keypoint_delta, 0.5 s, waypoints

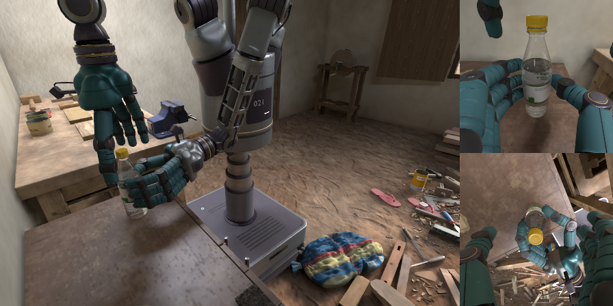R -305 287 595, -1 100 1, -12 -1 99, 186, tips 0 -106 236, 37 118 234, 0 108 237, -37 118 235. L -299 392 597, -76 14 -63, -64 0 77, 53, tips 0 43 232, 37 -38 234, 0 -39 234, -37 -39 234. Camera 491, -2 45 89, 100 4 0

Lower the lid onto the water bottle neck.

R500500500503500484498499516t500486496i500499500m500509497r500499500 L500500500510499489491499511t500477494i500512497m500511497r500512497
